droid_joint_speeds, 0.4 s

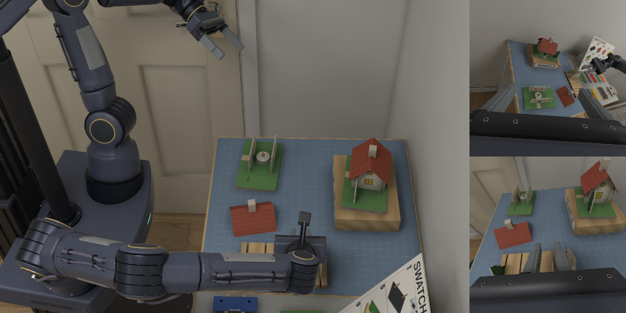R joints 9 58 24 62 16 68 82, 592 -12 934, -11 82 -57, 99 14 0, 22. L joints 2 -16 -52 105 40 70 106, 333 432 1094, 76 -43 -48, -23 -87 43, 110. Torso joints 456. Base. Camera 697 -864 2136, -19 65 -74, 97 22 -6

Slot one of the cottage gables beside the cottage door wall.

[0.10, 0.09, 0.04, -0.08, -0.08, 0.05, -0.06, 0.80, 0.00, 0.00, 0.00, 0.00, 0.00, 0.00, -0.01, 0.00, 0.001, 0.000, 0.000, 0.000]
